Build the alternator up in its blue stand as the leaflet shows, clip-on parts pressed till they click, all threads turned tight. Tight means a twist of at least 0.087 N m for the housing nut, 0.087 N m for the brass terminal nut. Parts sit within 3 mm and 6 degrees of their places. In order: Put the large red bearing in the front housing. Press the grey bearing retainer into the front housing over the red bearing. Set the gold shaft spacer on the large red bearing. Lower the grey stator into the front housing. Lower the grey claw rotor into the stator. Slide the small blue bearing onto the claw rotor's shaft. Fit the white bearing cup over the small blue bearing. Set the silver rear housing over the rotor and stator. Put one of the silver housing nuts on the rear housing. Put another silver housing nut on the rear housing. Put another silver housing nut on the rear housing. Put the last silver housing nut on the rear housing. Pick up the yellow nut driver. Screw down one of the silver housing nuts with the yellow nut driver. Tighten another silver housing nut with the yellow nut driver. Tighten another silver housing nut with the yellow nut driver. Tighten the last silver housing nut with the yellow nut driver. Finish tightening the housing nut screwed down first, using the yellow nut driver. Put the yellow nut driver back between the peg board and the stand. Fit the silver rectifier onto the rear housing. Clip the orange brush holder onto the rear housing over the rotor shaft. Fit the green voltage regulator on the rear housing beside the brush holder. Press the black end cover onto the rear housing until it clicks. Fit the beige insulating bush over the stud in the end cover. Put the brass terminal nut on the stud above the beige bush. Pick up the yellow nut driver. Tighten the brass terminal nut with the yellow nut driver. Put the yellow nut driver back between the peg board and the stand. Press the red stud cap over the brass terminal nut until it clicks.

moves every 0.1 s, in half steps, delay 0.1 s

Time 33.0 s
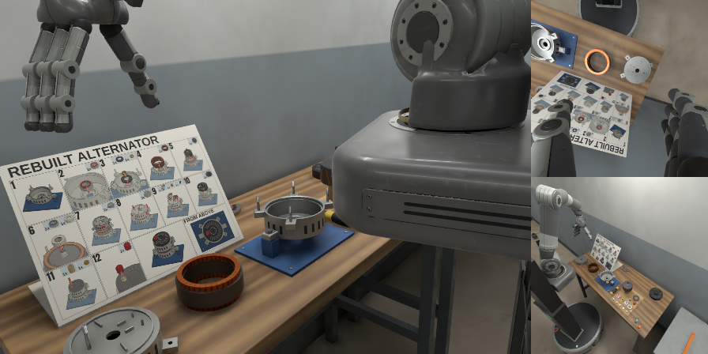C519 R441515394500600500452500412152t500408676i530590678m500590678r470590678e532407393

hold
Ri500503499r500503499
Ri500513494r500513494
Ri500520490r500520490
Ri500528482r500528482
Ri500522485r500522485
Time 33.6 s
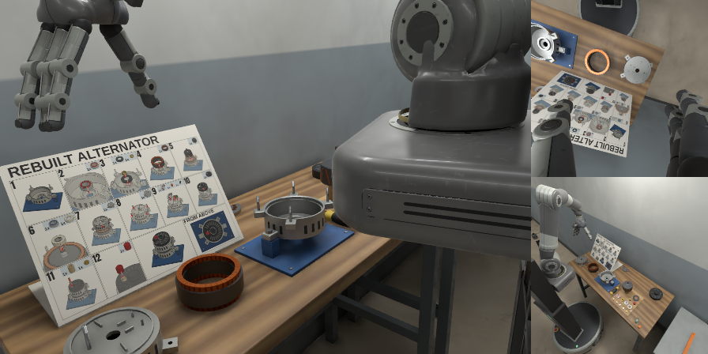C519 R441515394500600500452500412152t500408676i530605671m500590678r470605671e532407393

Ri500515489r500515489
Ri500507494r500507494
hold
Rt500501500i500501499m500499500r500501499
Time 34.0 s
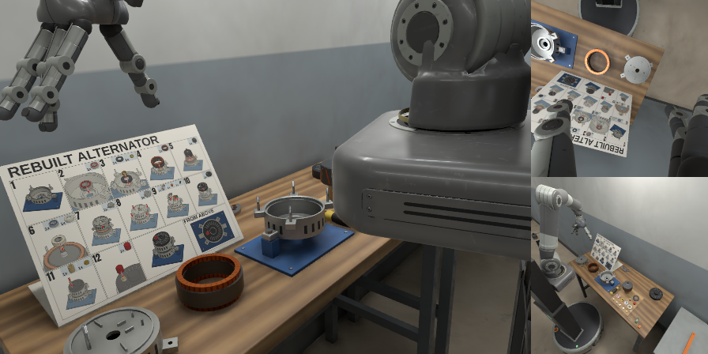C519 R441515394500600500452500412152t500407676i530623659m500590678r470623659e532407393

Rt500509500m500491500
R503498501500502500500t500512500m500488500
R511502509500510500500t500511500m500489500
R523506518500522500500t500509499m500490499
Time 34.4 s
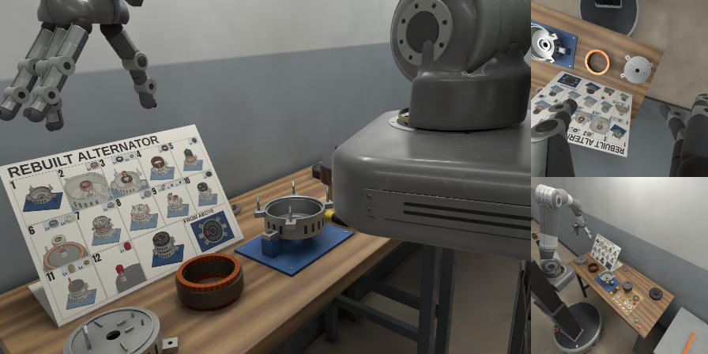C519 R441515395500600500451500413140t500417677i530622659m500580679r470622659e532407393

R536514526500536500500t500508499m500489499
R548522537500548500500t500507500m500489500
R559530546500558500500t500506500m500488500
R567534552500566500500t500507500m500488500
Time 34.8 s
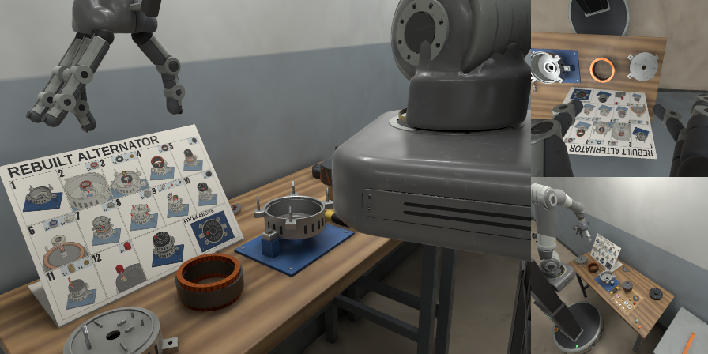C519 R450519402500600500426500432118t500426676i530623659m500567678r470623659e536405389

R572536552500570500500t500508500m500488500
R572538554500570500500t500508500m500488500
R570538555500570500500t500509500m500488500
R570538555499570498500t500509500m500488500
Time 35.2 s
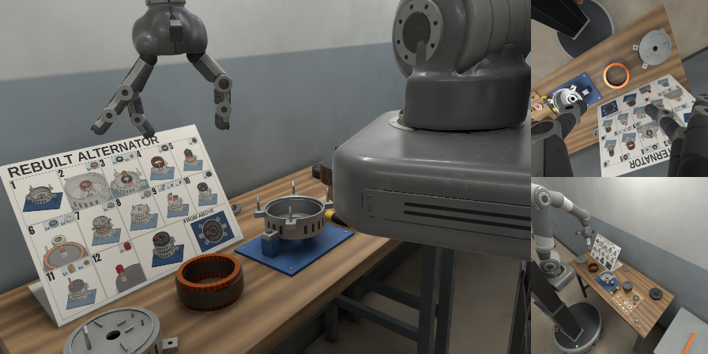C519 R466527414499600500402499481096t500433676i530623659m500553678r470623659e542403384

R570538555499570498500t500509500m500488500
R570538553502570499500t500510499m500488500
R570536553502570499500t500510500m500488500
R570536555502568499500t500510500m500488500
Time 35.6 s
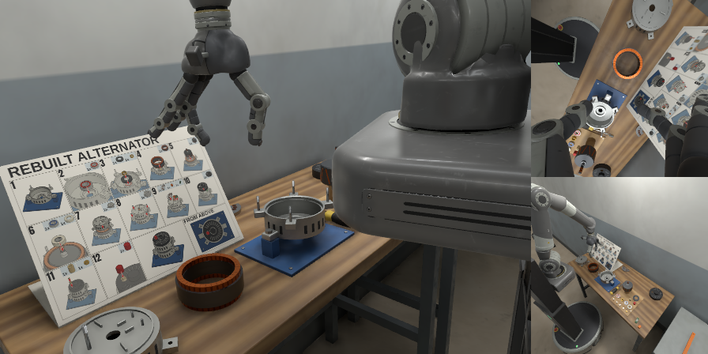C519 R483537428500600500409500542069t500445676i530623659m500537678r470623659e544403385

R570538555502568499500t500511500m500490500
R570538555500570500500t500512500m500495500
R570538555500570500500t500512500m500496500
R570538555502570499500t500512500m500498500
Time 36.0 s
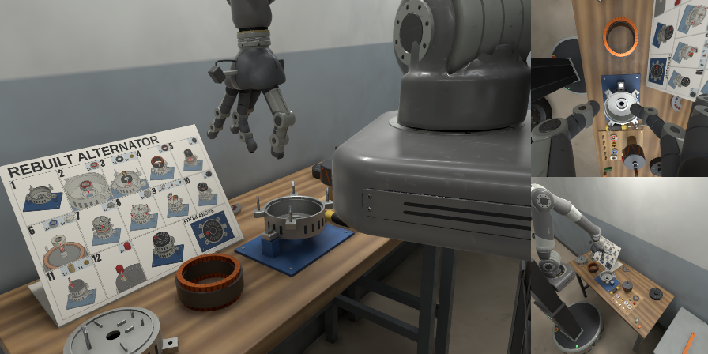C519 R499546440500600499445500583048t500457676i530623659m500528678r470623659e545404392

R570536555502570499500t500512500e509510541
R570536553501570497500t500501499m500498499e510512545
R570538555501570497500t500509497i500500499m500485495r500500499
R569538556502570499500t500505500i500502498m500500501r500502498
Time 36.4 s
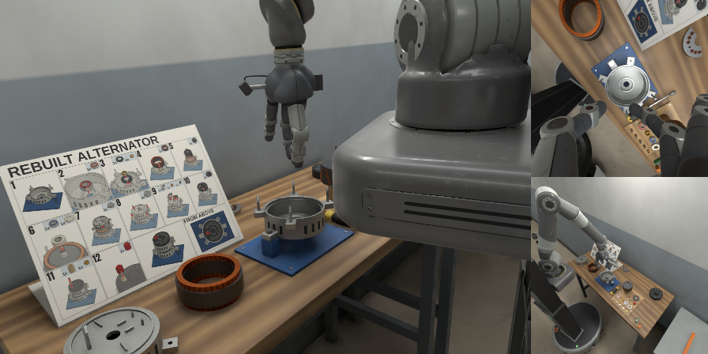C519 R513553451500600499491501600037t500465676i530623659m500526678r470623659e547406399

R568536554502570499500t500508499i500501499m500492498r500501499
R570536553502568499500t500516496i500499500m500483493r500499500
R570538555502568499500t500501500i500504496m500502500r500504496
R570538555502570499500t500498501m500511503
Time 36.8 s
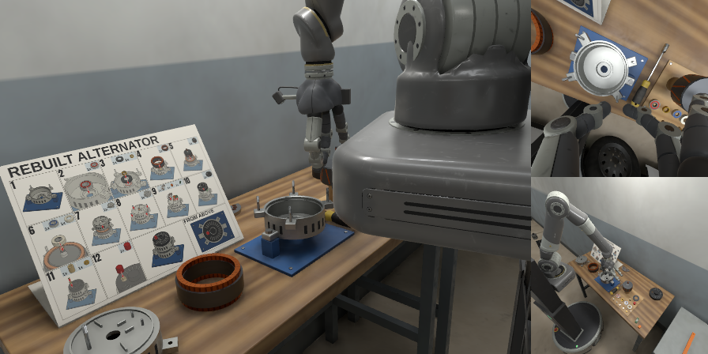C519 R529562463500600499544501590012t500476674i530618663m500511673r470618663e548410410

R569536556502570499500i500505496r500505496
R569536556502570499500i500505496r500505496
R568538554501568497500i500505496r500505496
R565540550501564497500i500504496r500504496
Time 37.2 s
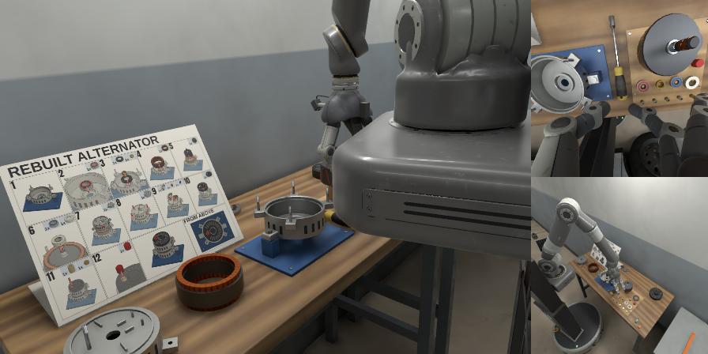C519 R546571478500600499588501547031t500472675i530622659m500526678r470622659e549419425

R554544543502554499500
R542550533502542499500e513538546
R528552522502528499500
R516550512502516499500
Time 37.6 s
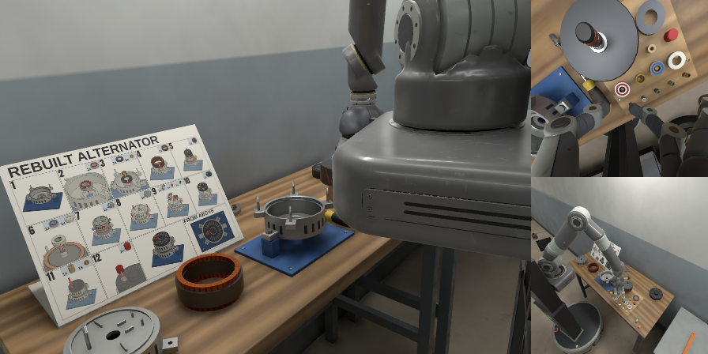C519 R556582485500600499599501515031t500472675i530625657m500526678r470625657e552428436

R506542504
R500534500502502499500
R500522500
R500512500
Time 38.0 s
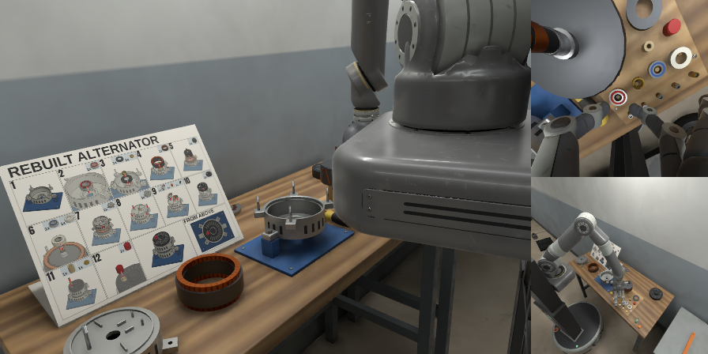C519 R557590486500600499599500511031t500472675i530625657m500526678r470625657e552433441

hold
hold
hold
R500506500
R499512498
